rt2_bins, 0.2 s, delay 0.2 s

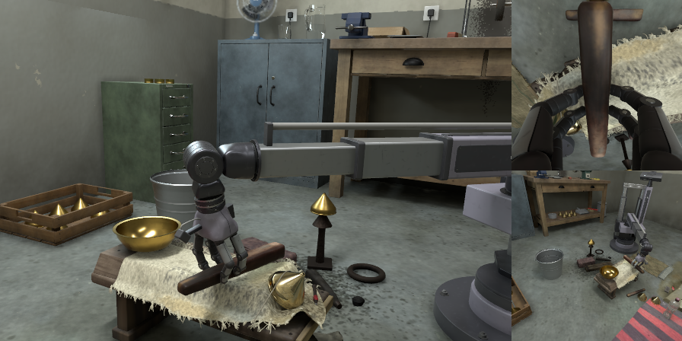R 863 -27 263, -20 -11 -97, 50 -87 0, 29, tips 18 -22 146, 18 23 146, -18 24 146, -18 -23 146. Camera 1055 792 662, -29 -93 -21, -96 29 3

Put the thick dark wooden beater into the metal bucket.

0 127 128 145 127 129 127 227 128 128 128 128 128 128 128 128 128 128 128 128
